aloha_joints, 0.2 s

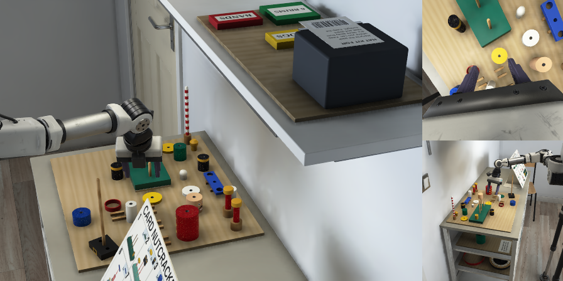R joints 85 93 -98 107 -71 67 -55, 678 -168 111, 12 37 -92, 95 -31 0, 66. Torso joints 676. Base. Camera 351 -1685 1044, 28 83 -48, 95 -32 -1
[1.478, 1.614, -1.707, 1.872, -1.239, 1.175, -0.956, 0.60, 0.676, 0.000, 0.000, 0.000]

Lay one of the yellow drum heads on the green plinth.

[1.492, 1.592, -1.742, 1.897, -1.294, 1.071, -0.799, 0.60, 0.676, 0.000, 0.000, 0.000]
